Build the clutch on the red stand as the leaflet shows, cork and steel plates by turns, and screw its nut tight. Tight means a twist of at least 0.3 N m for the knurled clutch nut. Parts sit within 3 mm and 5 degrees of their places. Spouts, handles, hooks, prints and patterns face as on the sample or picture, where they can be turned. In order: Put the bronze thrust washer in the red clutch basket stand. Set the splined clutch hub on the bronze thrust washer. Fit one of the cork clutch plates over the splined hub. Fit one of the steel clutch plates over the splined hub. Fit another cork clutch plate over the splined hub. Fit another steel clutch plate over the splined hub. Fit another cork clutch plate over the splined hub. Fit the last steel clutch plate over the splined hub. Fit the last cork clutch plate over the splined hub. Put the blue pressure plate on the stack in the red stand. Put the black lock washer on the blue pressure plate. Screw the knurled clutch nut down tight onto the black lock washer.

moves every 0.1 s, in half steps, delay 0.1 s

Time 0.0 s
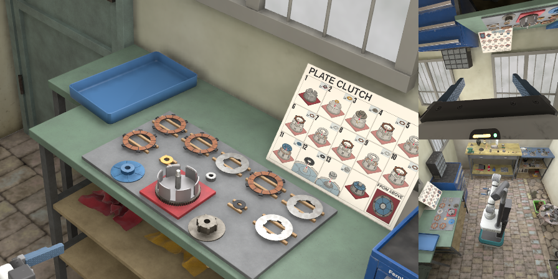C536 R452724457578507562438500578110e391632446

hold
B503500503
B510500510
B520500521
R504500505 B530501534
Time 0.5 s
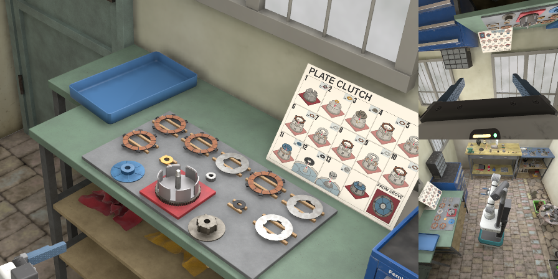C536 R455724461577507563437500577110e394632449

B538501546
B546501557
B552502567
B556502575
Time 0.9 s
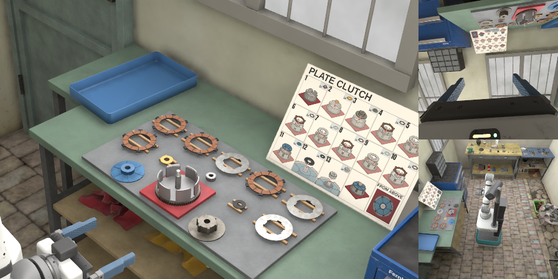C536 R470724483571507570430500571110e410632466

B557502580
R500500500 B556504584
B553504584
B548505580
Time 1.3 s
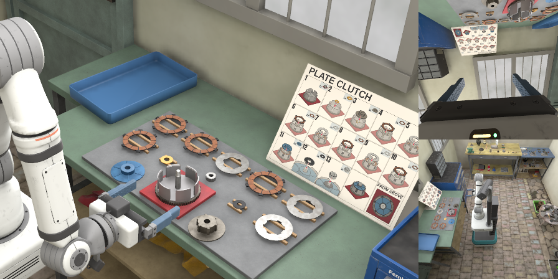C536 R486724516560507580420500560110e430632489

B542506572
B535506559
B525506543
R499500496 B515506525
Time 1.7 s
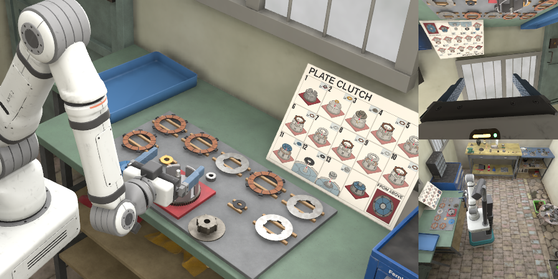C536 R494724542548507588412500548110e442632508

hold
R498500494
hold
hold
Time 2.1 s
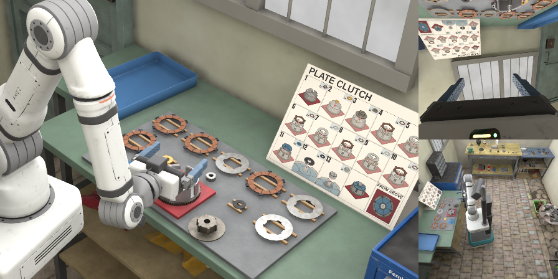C536 R494724544546507588411500547110e443632509

hold
hold
R502502496497496503460 B500500500
R505504493491492505460
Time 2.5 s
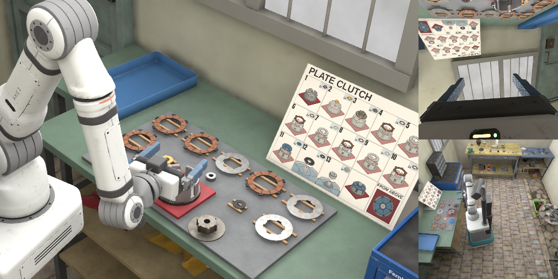C536 R494724544546508589411500546110e442632509

R505506490484484509460
R506510489481480512500
R506514492476478515460
R506516492475476517460
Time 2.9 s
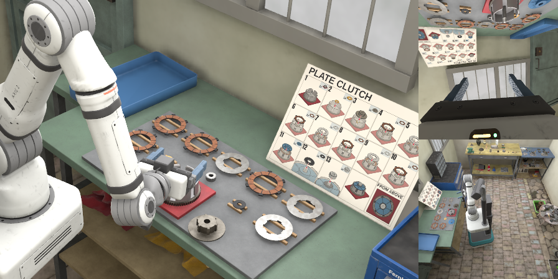C536 R495726542533522592406498534083e441630511

R506516498472476517465
R507516502471476515500
R507514505469478514500
R508514509469478514500
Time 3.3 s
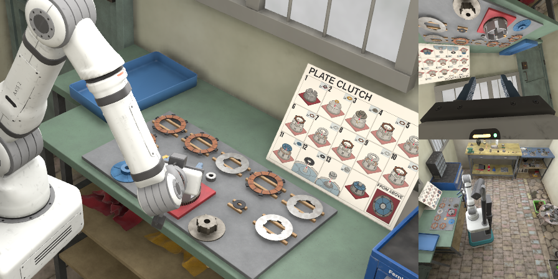C536 R497729542514544589402493519048e441629516

R509514513468478512500
R510514518468478509500
R510512523468478509500
R511512528467478508500
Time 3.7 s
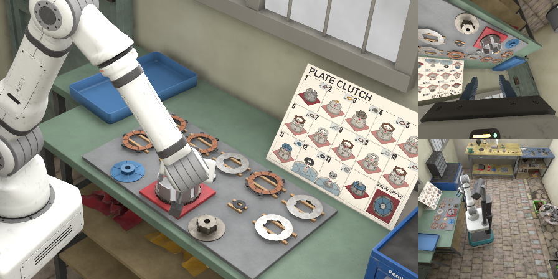C536 R498732545496563578401488505048e442628523

R512512535467478505500
R512510540469476504500
R511508546469476501500
R511508552469476498500
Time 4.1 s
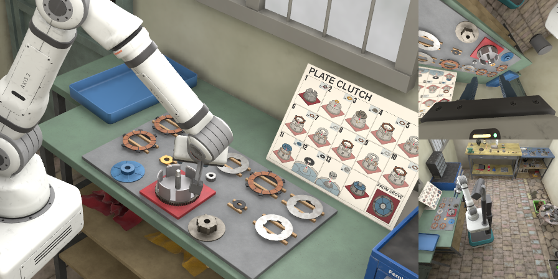C536 R501734553483579559401485492048e442627531

R509506562469476495500
R507504568471474494500
R505504573472474493500
R502502578475474490500
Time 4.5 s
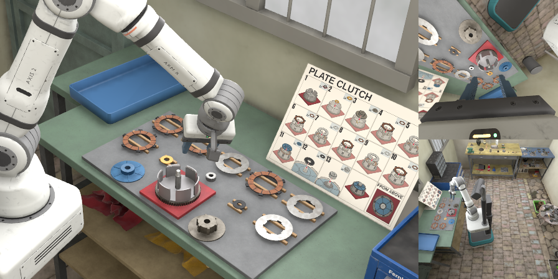C536 R502736566478590538404486477048e442626541

R496502586477472489500
R491500593478472487500
R484500597480472486500
R478500599483470483500
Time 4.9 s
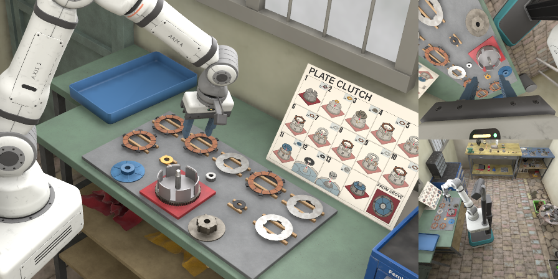C536 R500736585480596518409489460048e439626551

R471500603485470483500
R466500604487470482500
R458498604488470484500
R451498599491470484500
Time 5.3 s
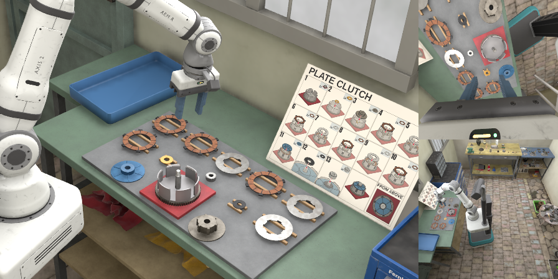C536 R493736606490599505419495442048e435626561

R449498590495474486500
R453500576497476487500
R462500557498482491500
R475500538499488496500
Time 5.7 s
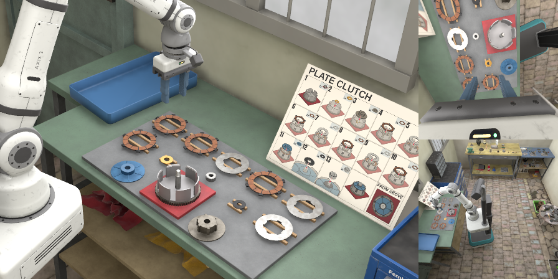C536 R484736622499600500429499429048e429626567

R487500519
hold
hold
hold
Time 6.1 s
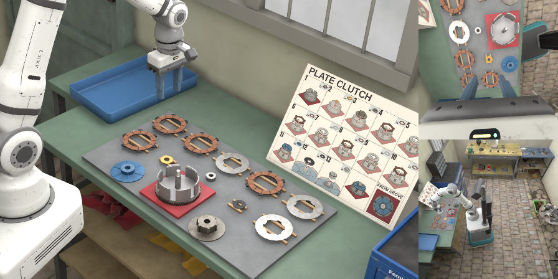C536 R482736624500600500431500428048e429626568

hold
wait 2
R500502500
R500510500e499510498
R500520500e499522498
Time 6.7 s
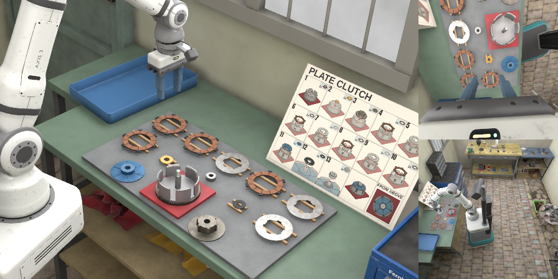C536 R482737624500600500431500428048e429626568

R499532498e497534497
R500542500e499540498
R500552500e503546503
R500556500e504546505
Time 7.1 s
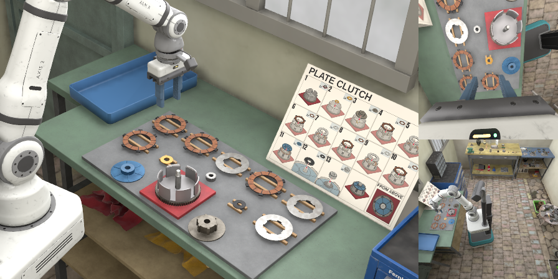C536 R482745624500600500431500428048e429635568

R500550500e501544502
R500544500e500544500
R500542500e499544498
R500544500e499544498
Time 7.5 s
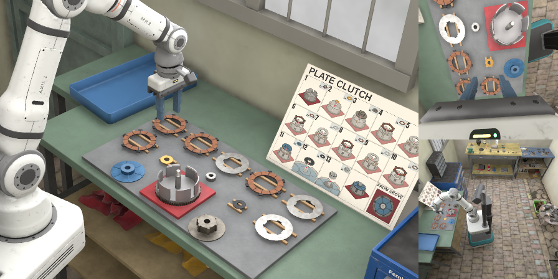C536 R482755624500600500431500428048e430644569

R499544498e499544498
R499542498e499544498
R500542500e499544498
R500544500e499544498
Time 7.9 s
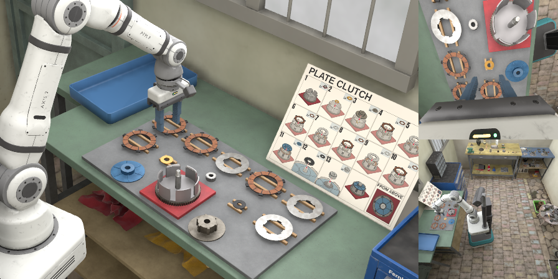C536 R482764624500600500431500428048e429653569

R500544500e499544498
R500544500e500544500
R500542500e499544498
R500544500e499544498
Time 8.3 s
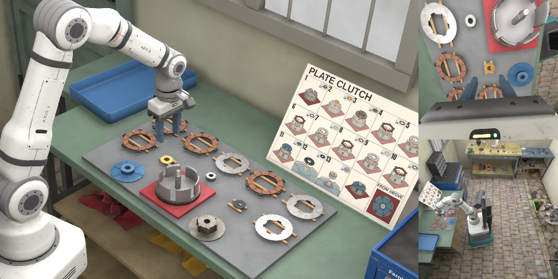C536 R482773624500600500431500428048e429662569

R500546500e500544500
R500544500e500544500
R500538500e497542497
R500530500e495540494
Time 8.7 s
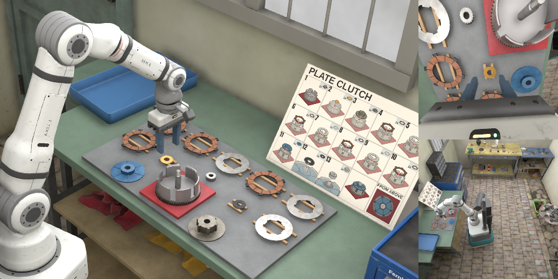C536 R482782624500600500431500428048e429671568

R500518500e496526495
hold
hold
hold
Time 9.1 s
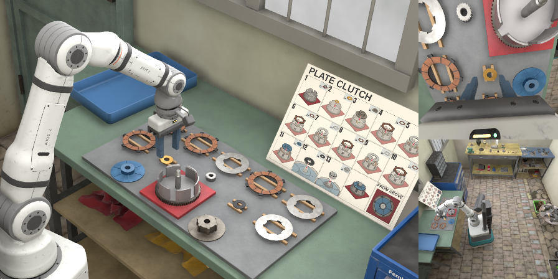C536 R482784624500600500431500428048e429675568

hold
hold
R499510496499498498500
R498522494
R496526493
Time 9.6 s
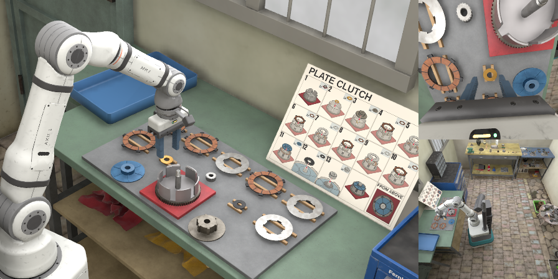C536 R482786624500600500431500427048e429675568

R498526494500498500500
R500522497
R500518500
R500510500
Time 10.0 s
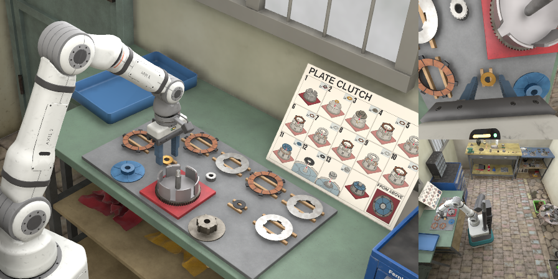C536 R481791623500600500432500426048e431676570

R499504498
hold
hold
R500500500500500500482
hold
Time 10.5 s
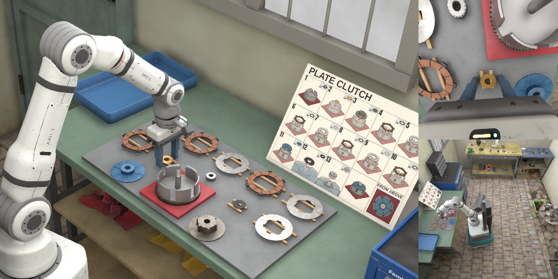C536 R481792623500600500432500427048e431676570

hold
hold
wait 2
R500496500500500500494
R500482500500498500500
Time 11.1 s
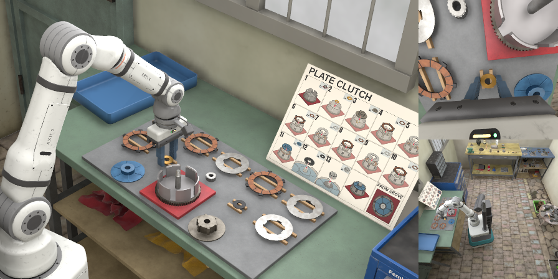C536 R481792623500600500432500427036e431676570

R500464500500494500500
R500442500500484500500
R500426497500474500500
R502418493500466500500
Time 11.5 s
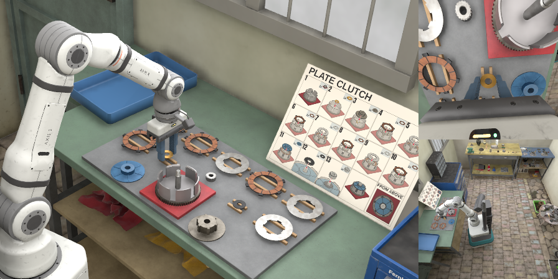C536 R481783623500600500438500422035e427673566

R503422482500462500500
R509440465500460500500
R515456450500460500500
R518474433500460500500
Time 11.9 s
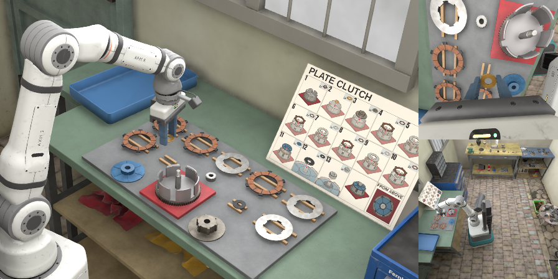C536 R483769618501600500461501408035e422670558

R521488423498460501500
R521496415498460501500
R524498415499462498500
R521502421499462498500
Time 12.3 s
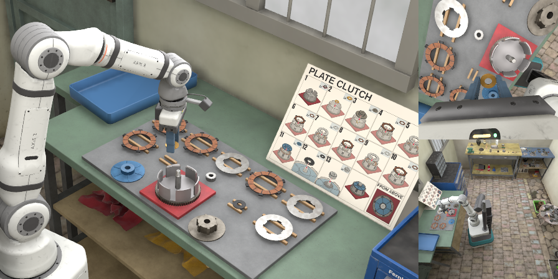C536 R487766602500600501489501401035e419669551

R519508430499460498500
R515518450498462501500
R509524468498468501500
R504524486499476498500
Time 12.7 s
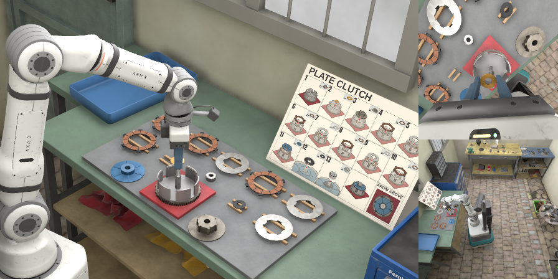C536 R491769590500600501515501401035e419668549

R502518496499484498500
R500510500500492500500
R500504500
hold
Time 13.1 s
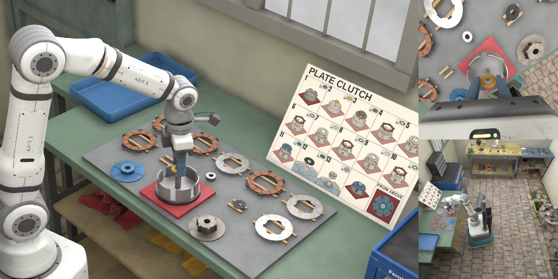C536 R491772589500600500525500403035e420669549

hold
hold
R498504501
R498512504
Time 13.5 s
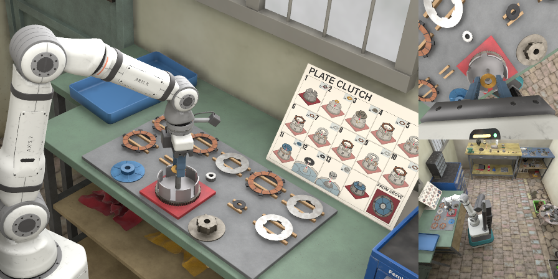C536 R491772588500600500525500403035e420669549

R500520503
R501524502
R500526500
R498526501
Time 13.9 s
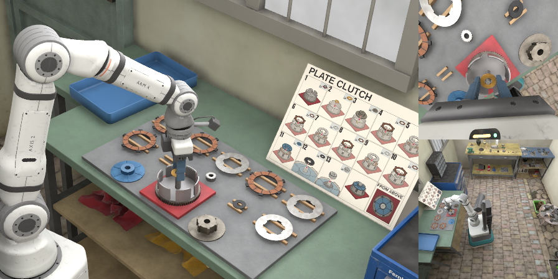C536 R491777589500600500525500403035e422669551

R500528500
R500526500
R500526500
R500526500
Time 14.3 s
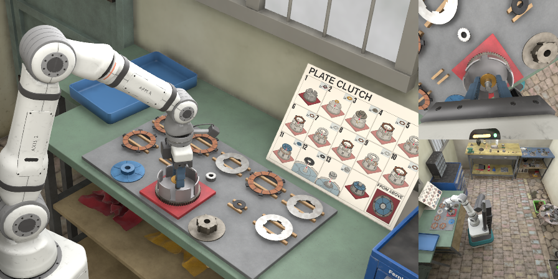C536 R491782589500600500525500403035e425670552

R500524500
R499518498
R500510500
hold
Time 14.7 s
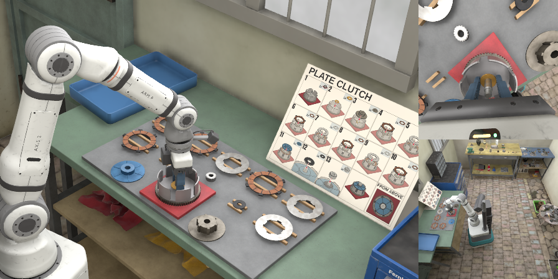C536 R491786589500600500525500403035e427671553

hold
hold
R500498500500500500512
hold
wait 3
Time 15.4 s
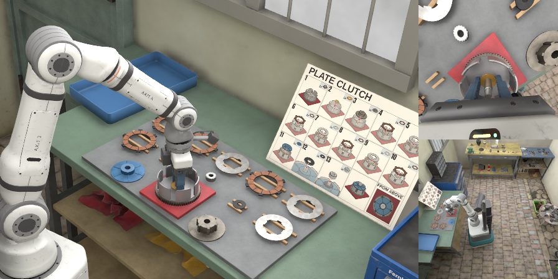C536 R491786589500600500525500403035e427671553

hold
hold
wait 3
R500486500500500500518
R500468500
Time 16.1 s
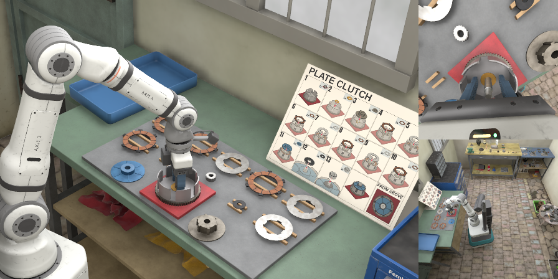C536 R491786589500600500525500403047e426671553

R499444498
R499430498
R503422492
R511426482500502497500
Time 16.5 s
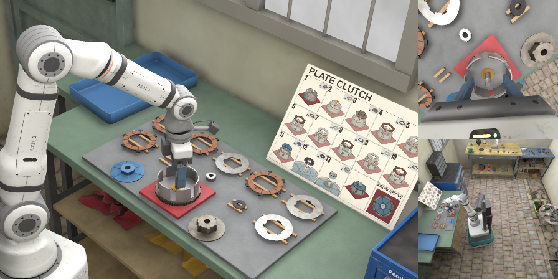C536 R491774589500600500525500403065e420669549

R528454454502504490500
R546486425503506482500
R557508407504506478500
R556516406504506478500
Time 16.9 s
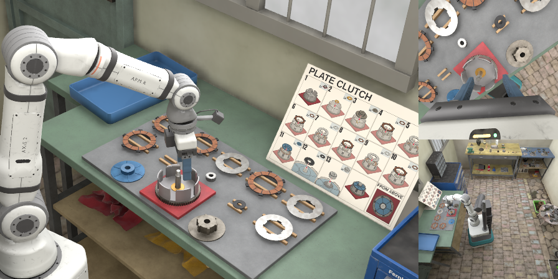C536 R498767578509600502522500402065e415667545

R554524410504508478500
R550532421503508476500
R539544439503506479500
R527552461503506482500
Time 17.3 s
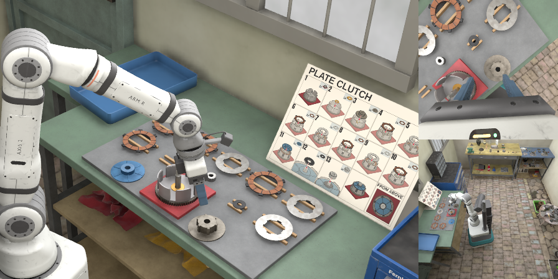C536 R509772561524597505517501401065e417668542

R514548480501504486500
R506538492499502490500
R502520499
hold
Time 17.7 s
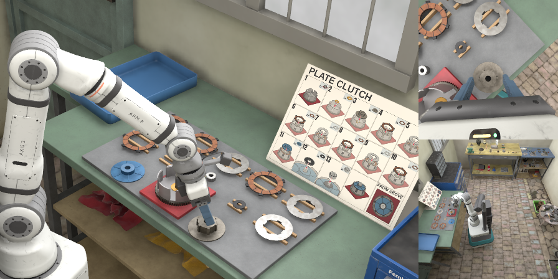C536 R511781557533594505515500401065e420668542

hold
hold
hold
R498510501
R498518501
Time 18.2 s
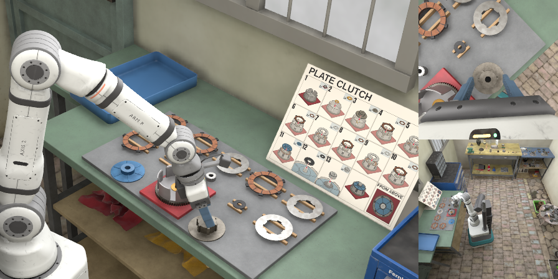C536 R511782557533594505515500401065e421668542

R500524503
R500522503
R498520501
R500518500
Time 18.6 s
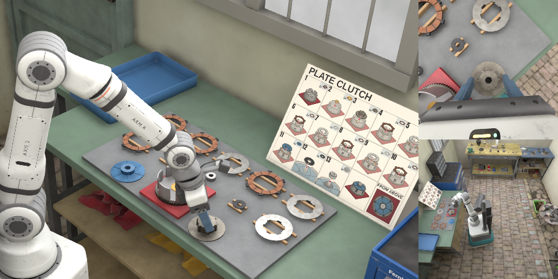C536 R511786558533594505515500401065e424669543

R500518500
R500518500
R500510500
hold
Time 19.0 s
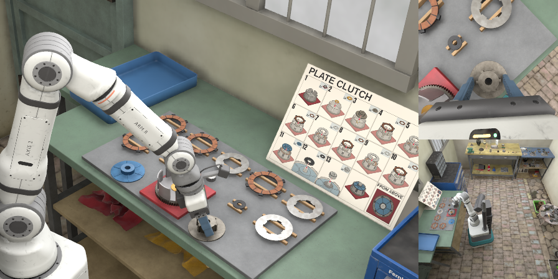C536 R511790558533594505515500401065e426670543

hold
R500500500500500500460
R500500500500500500460
R500500500501500502460
R500500500501500502460
R500500500500500500460
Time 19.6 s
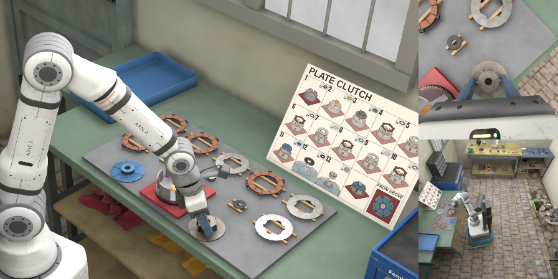C536 R511790558532595505515500401054e426670543

R500500500500500500490
R500498500500500500490
R500484500500498500490
R500464500
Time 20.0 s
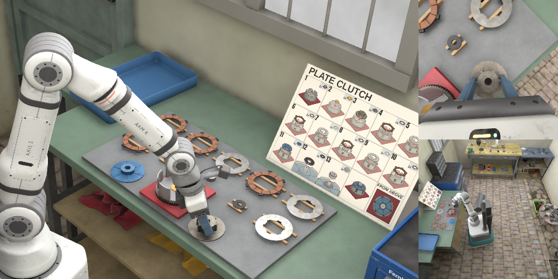C536 R511790558532595505515500401054e426670543

R500434500500494500500
R498412501500490500500
R494400511500484497500
R486402523500478497500
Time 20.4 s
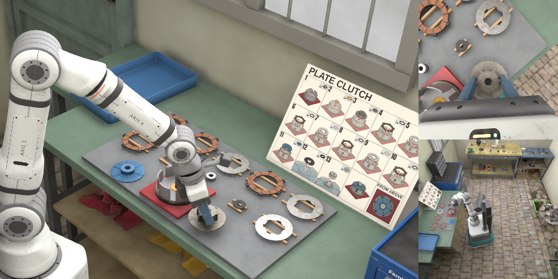C536 R511776558532595507520500402054e415667542

R473424545500470500500
R465450560500464500500
R457476572500462500500
R453488576500460500500
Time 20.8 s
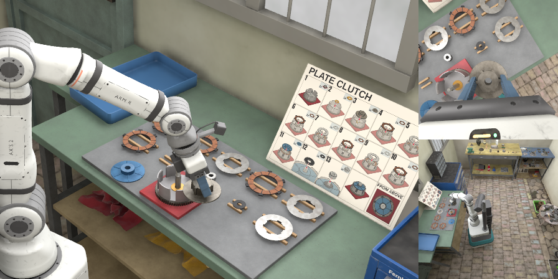C536 R505763567530594513541500409054e405666540

R451496578500460500500
R453498576502462499500
R457506567503464500500
R465516554501468502500
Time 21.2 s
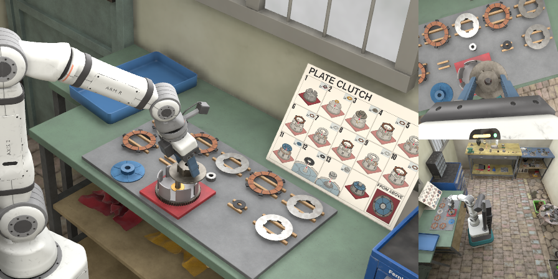C536 R495762583526594521564500423054e402666540

R478526535500478500500
R487528519500486500500
R495518507
hold
